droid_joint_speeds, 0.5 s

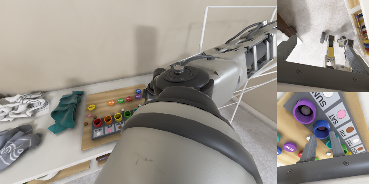R joints 71 131 -108 144 -109 47 -4, 170 -392 73, 23 8 -97, -33 94 0, 30. L joints -25 126 40 115 123 -85 44, 362 269 305, 0 0 -100, 0 -100 0, 110. Torso joints 414. Base. Head -66 43. Camera 74 -76 492, 30 -67 -68, -91 -41 0

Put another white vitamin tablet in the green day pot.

[0.06, -0.19, 0.16, -0.33, 0.52, 0.02, -0.75, 0.73, 0.00, 0.00, 0.00, 0.00, 0.00, 0.00, 0.00, 0.00, -0.001, 0.000, 0.000, 0.000, 0.00, 0.00]
